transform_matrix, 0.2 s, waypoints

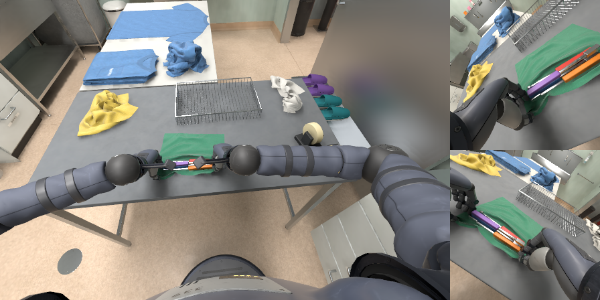R 453 -12 877, -2 21 -98, 99 11 0, 0, tips 16 42 125, 21 53 126, 4 47 125, -13 47 121, -28 49 109. L 469 192 855, -1 0 -100, -100 -1 1, 26, tips 15 -26 124, 21 -68 125, 4 -67 125, -13 -63 122, -28 -71 110. Base. Head -6 54. Camera 123 -7 1437, 58 -6 -81, -10 -99 0
right matrix: -0.104 0.994 -0.023 0.453 0.973 0.106 0.206 -0.012 0.207 -0.001 -0.978 0.877; gripper: 0.000; thumb: 0.016 0.042 0.125; index: 0.021 0.053 0.126; middle: 0.004 0.047 0.125; ring: -0.013 0.047 0.121; little: -0.028 0.049 0.109
left matrix: 0.007 -1.000 -0.012 0.469 -1.000 -0.007 -0.001 0.192 0.001 0.012 -1.000 0.855; gripper: 0.026; thumb: 0.015 -0.026 0.124; index: 0.021 -0.068 0.125; middle: 0.004 -0.067 0.125; ring: -0.013 -0.063 0.122; little: -0.028 -0.071 0.110
base: 0.000 0.000 0.000
head: -0.102 0.948

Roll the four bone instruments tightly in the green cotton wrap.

right matrix: -0.103 0.994 -0.023 0.453 0.973 0.105 0.204 -0.012 0.205 -0.001 -0.979 0.877; thumb: 0.017 0.066 0.115; index: 0.020 0.039 0.120; middle: 0.005 0.041 0.122; ring: -0.013 0.048 0.122; little: -0.028 0.050 0.109
left matrix: 0.007 -1.000 -0.014 0.469 -1.000 -0.007 -0.001 0.193 0.001 0.014 -1.000 0.853; gripper: 0.019; thumb: 0.015 -0.030 0.124; index: 0.021 -0.064 0.125; middle: 0.004 -0.063 0.125; ring: -0.013 -0.057 0.122; little: -0.027 -0.065 0.110
head: -0.105 0.947
